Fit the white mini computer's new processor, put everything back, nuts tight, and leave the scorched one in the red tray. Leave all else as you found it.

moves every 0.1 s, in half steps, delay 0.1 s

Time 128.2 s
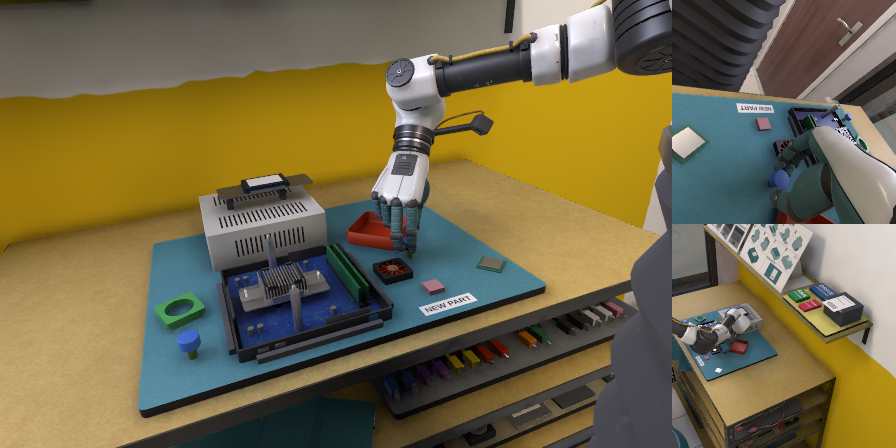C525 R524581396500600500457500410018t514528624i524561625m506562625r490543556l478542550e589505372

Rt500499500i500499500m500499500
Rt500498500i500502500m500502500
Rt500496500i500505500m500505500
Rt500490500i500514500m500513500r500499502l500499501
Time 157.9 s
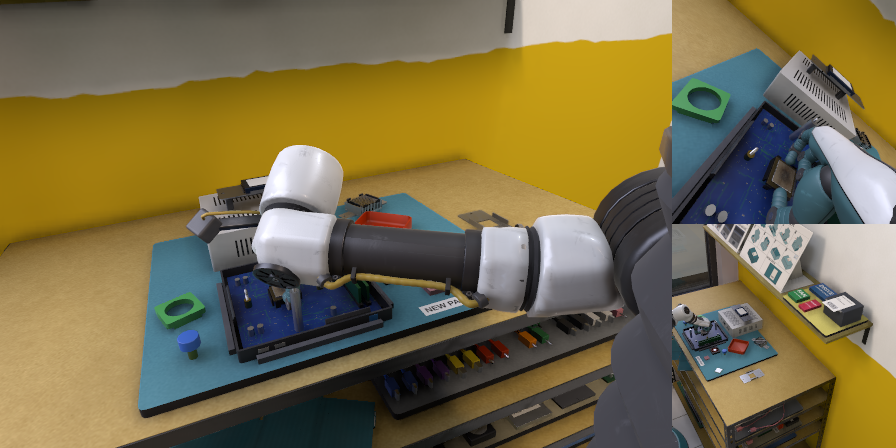C525 R476586370499600503466497594018t517523606i517570608m506543566r490541558l479540553e558541311

R499478498m500501499r500501499l500501499
R503470501
R507458505
R518458520
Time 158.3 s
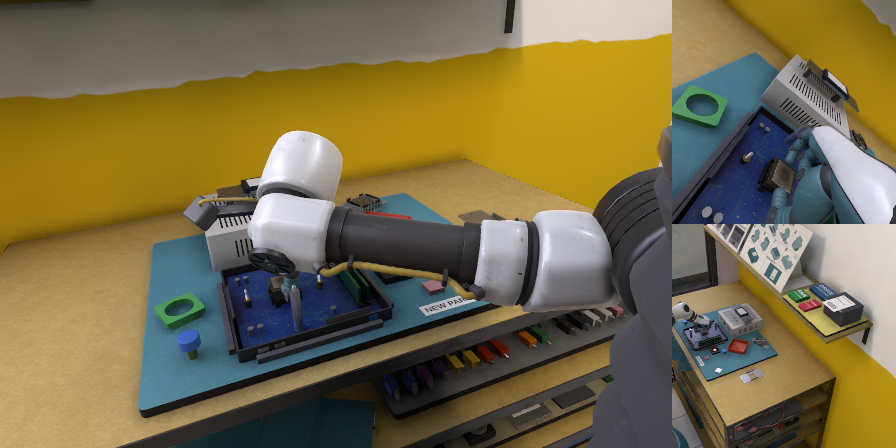C525 R477582371499600503466497594019t517523606i517570608m506544564r490542558l478541552e558541311

R534468540
R547480559
R553486566500502500500
R556488567
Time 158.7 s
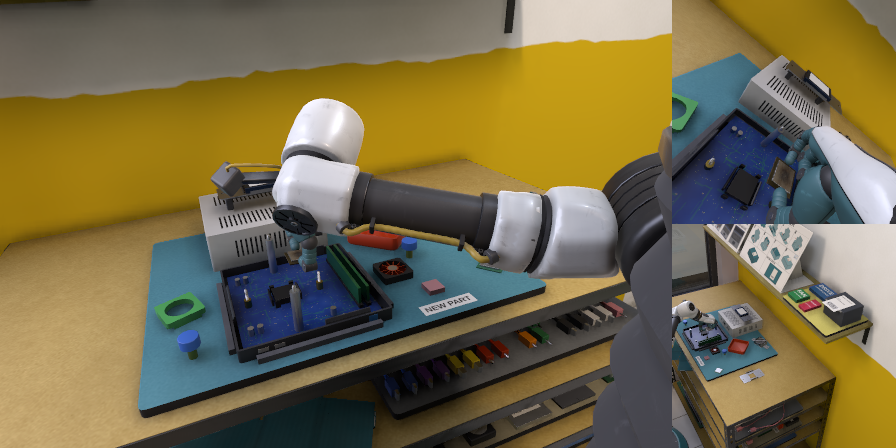C525 R484577379499600503466497594019t517523606i517570608m506544564r490542557l478541552e563541319

R556488567
R556488567500502500500
R554490568
R554492568
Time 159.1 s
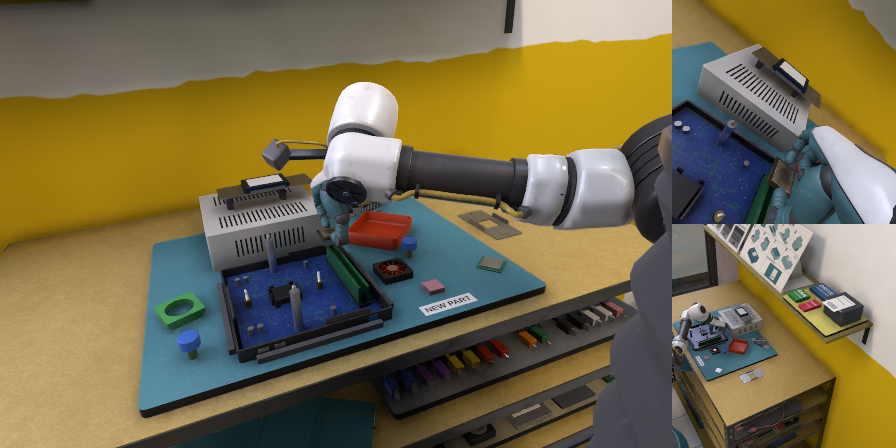C525 R495575393499600503468497595019t517523606i517570608m506544564r490542557l478541552e575538334

R554494568502502499500
R555494565
R555496565500502500500
R551500563500502500500
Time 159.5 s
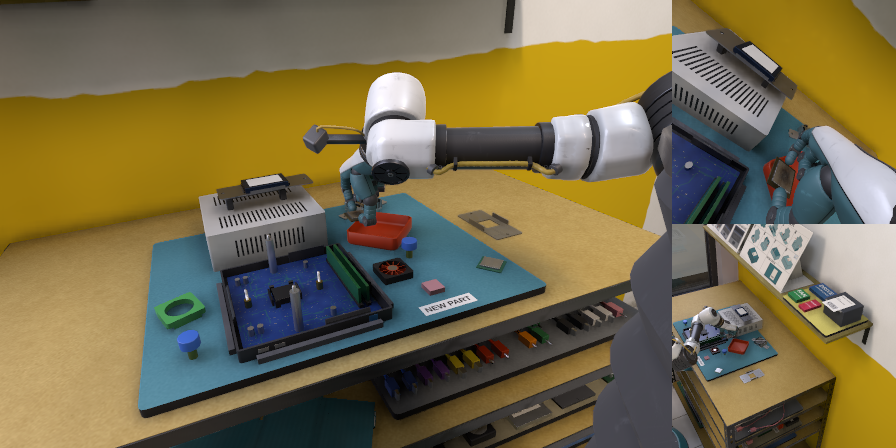C525 R506574407499600503469497595019t517523606i517570608m506544564r490542557l478541552e587529348

R544508553
R530512536
R513512515
R501508502
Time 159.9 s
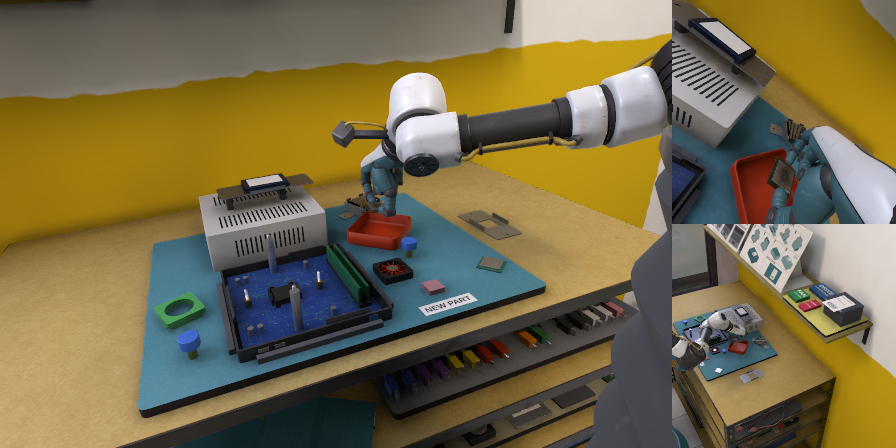C525 R514577417499600503470497595019t517523606i517570608m506544564r490542557l478541552e595520357

R499502498
hold
hold
R499512498
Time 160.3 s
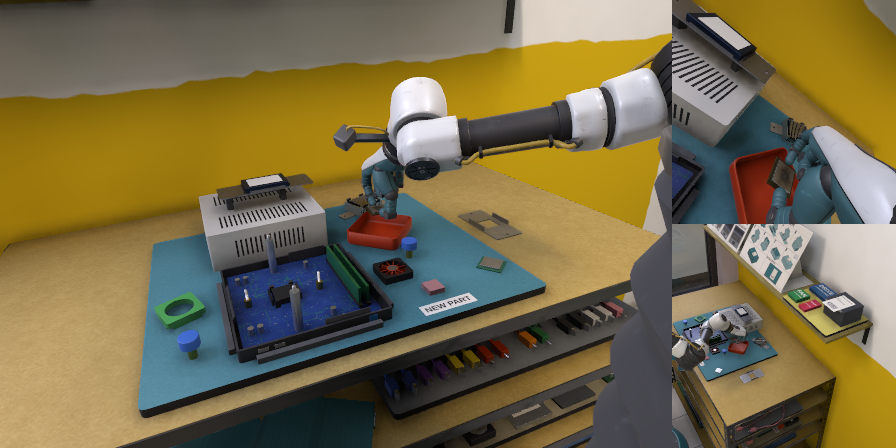C525 R514578417499600503470497595019t517523606i517570608m506544564r490542557l478541552e595520357

R499524498
R499532498
R499530498
R499530498
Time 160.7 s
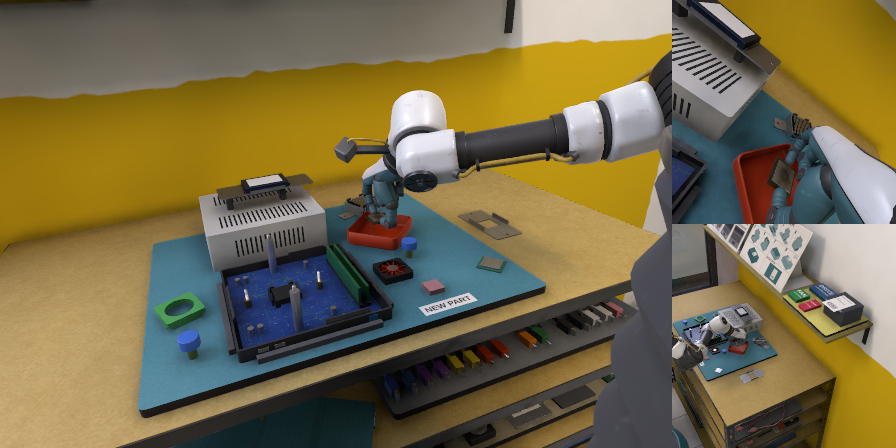C525 R514583417500600503470497595019t517523606i517570608m506544564r490542557l478541552e594523355

R499526498
R499520498
R499514498
R499506498
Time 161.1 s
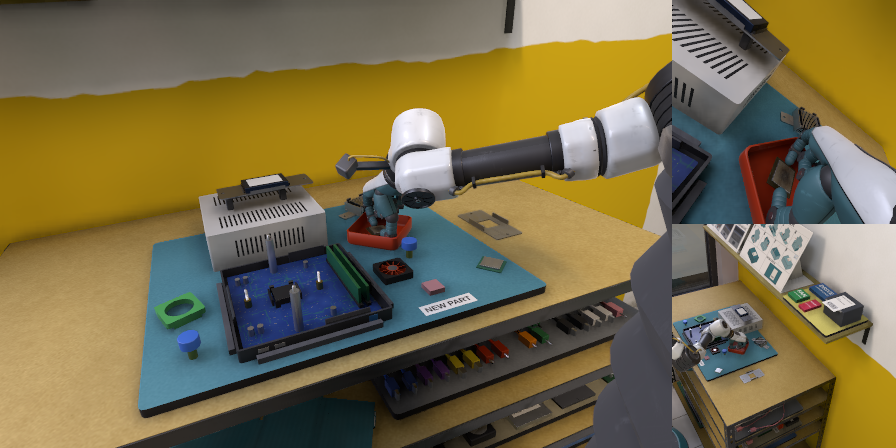C525 R514588417499600503470497595019t517523606i517570608m506544564r490542557l478541552e591526351

hold
hold
Rt499501500i500497499
Rt500499500i500499500
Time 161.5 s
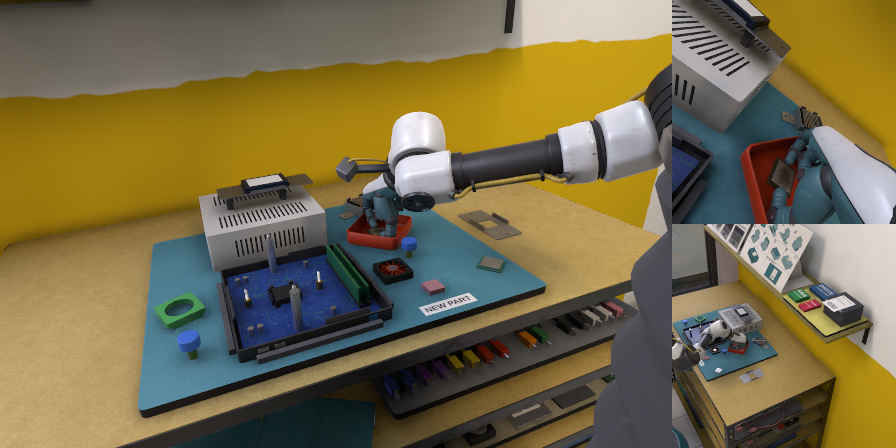C525 R514589417499600503470497595019t517523606i517570608m506544564r490542557l478541552e591527351

Rt500498500i500502500
Rt500496500i500504500
hold
hold
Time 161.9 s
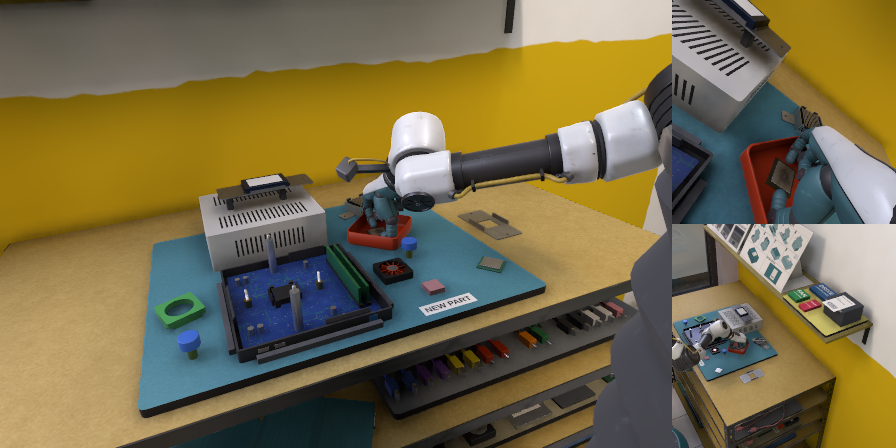C525 R514589417499600503470497595023t517521606i517572608m506544564r490542557l478541552e591527351

hold
Rt500499500
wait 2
R499474498
R501454497500502500500t499499500
R510446490500508500500t500501500i500501500m500499503r500500502l500499502
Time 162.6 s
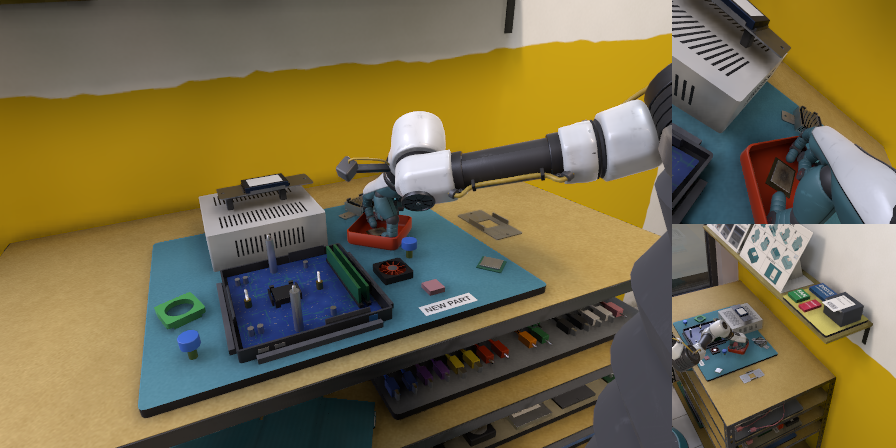C525 R514588417499600503470497595025t517519606i517573608m506544564r490542557l478541552e591526352

R524458477500516500500t500501500m500500506r500498503l500499504
R540470466500526500500m500500506r500499506
R553482456500534500500m500500506l500500503
R562490451500538500500r500500504
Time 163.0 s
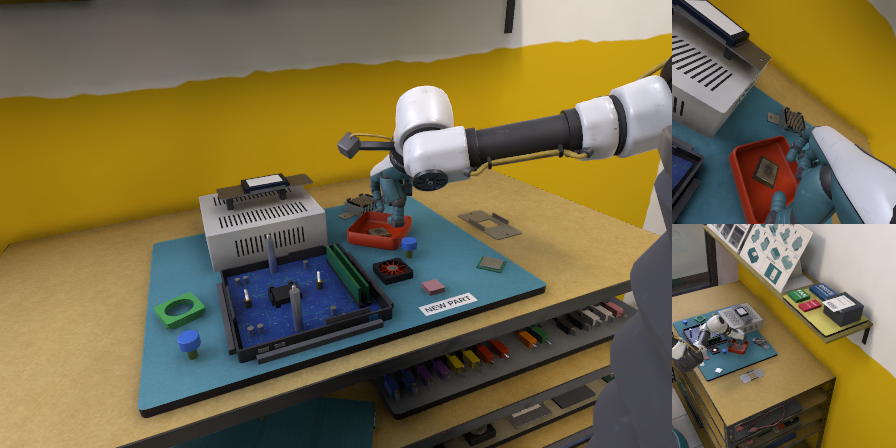C525 R518579413499600504479496598025t517520606i517574608m506544570r490540561l478540556e598521355

R564492450500538500500m500500503l500500502
R562496451499538498500r500500502l501499503
R561502450499538498500
R559508450499540498500l501499501
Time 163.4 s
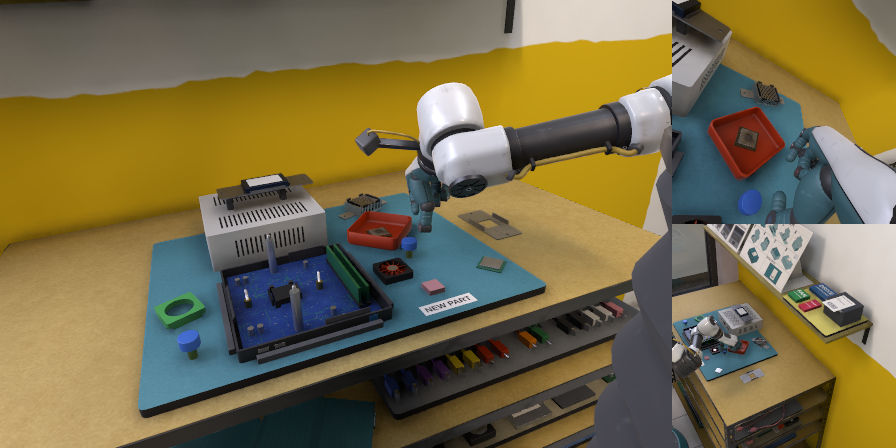C525 R531578404500600504505496600024t517520606i517574608m506544574r490540565l478540558e607519353

R561512450500540500500
R562512451500540500500
R561512450499538498500
R560512452499538498500
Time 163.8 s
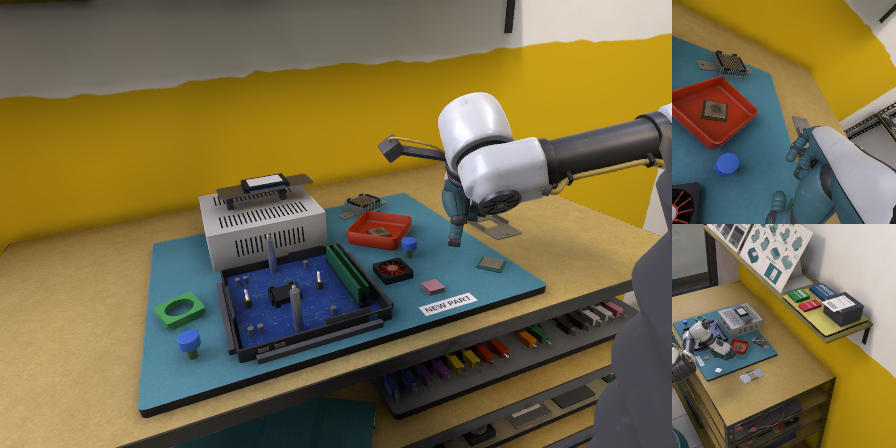C525 R544580394501600504532496595024t517520606i517574608m506544574r490540566l479539559e612520346

R557512454499536498500
R536508470500524500500
R513502486
hold
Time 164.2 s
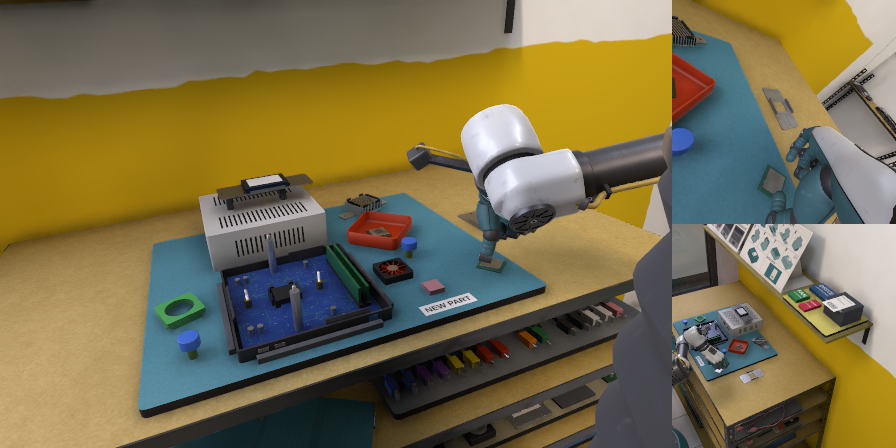C525 R555583386502600503553496585024t517520606i517574608m506544574r490540566l479539559e617521341

hold
hold
hold
hold
